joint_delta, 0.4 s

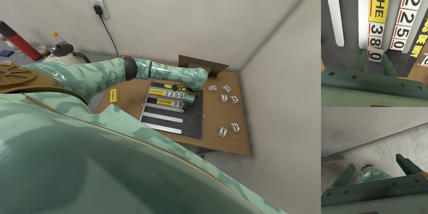R joints -27 5 -10 70 134 58 94, 55 -313 562, -3 -39 -92, -96 -23 13, 110. L joints 61 19 -81 85 90 -102 20, 445 69 862, 0 0 -100, 97 24 0, 39. Torso joints 399. Base. Head 32 63. Camera 100 33 1416, 39 24 -89, 53 -85 0

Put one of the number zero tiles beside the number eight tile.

R500500500500500500500500 L491452496447475520552490 B500500500
